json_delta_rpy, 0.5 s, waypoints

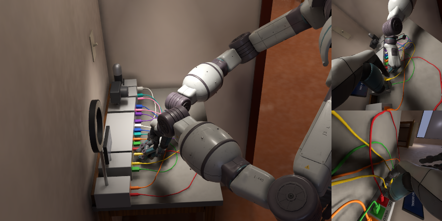R 717 122 42, 82 23 -52, -35 92 -16, 0, tips 24 48 152, 33 72 155, 9 55 79. L 620 212 150, 24 5 -97, -48 88 -8, 7, tips 21 -39 153, 24 -78 155, 9 -55 93. Base. Camera 326 1274 1084, 19 -80 -57, -98 -21 -4

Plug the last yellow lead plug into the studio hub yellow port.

{"right": {"position": {"x": 5.2, "y": 3.0, "z": -1.0}, "rotation": {"roll": 0.0, "pitch": 0.0, "yaw": 0.2}, "thumb": {"thumb_x": 1.9, "thumb_y": 23.4, "thumb_z": -9.2}, "index": {"index_x": -3.1, "index_y": -25.1, "index_z": -11.0}, "middle": {"middle_x": -0.1, "middle_y": -0.8, "middle_z": 0.5}}, "left": {"position": {"x": 0.8, "y": 0.6, "z": -1.4}, "rotation": {"roll": 0.0, "pitch": 0.1, "yaw": 0.0}, "thumb": {"thumb_x": 0.1, "thumb_y": -0.4, "thumb_z": 0.0}, "index": {"index_x": -0.4, "index_y": 0.0, "index_z": 0.0}, "middle": {"middle_x": 0.0, "middle_y": 0.0, "middle_z": 0.1}}}
